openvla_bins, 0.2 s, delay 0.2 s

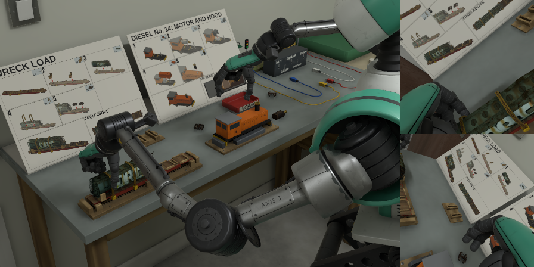R 95 -115 1453, -11 85 52, -98 -18 10, 61, tips 15 8 125, 23 87 126, 6 82 125, -10 40 66, -21 39 60. L -231 112 1262, 3 87 49, 64 36 -67, 26, tips 15 -18 124, 15 -74 125, 7 -43 71, -10 -40 64, -21 -40 57. Base. Camera 786, -2 -87 -50

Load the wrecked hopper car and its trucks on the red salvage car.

128 128 128 128 128 128 190 128 127 128 126 129 128 128 128 120 128 128 128 128 128 128 128 128 128 128 128 128 59 128 128 128 128 128 128 128 128 128 128 128 128 128 128 128 128 128 128
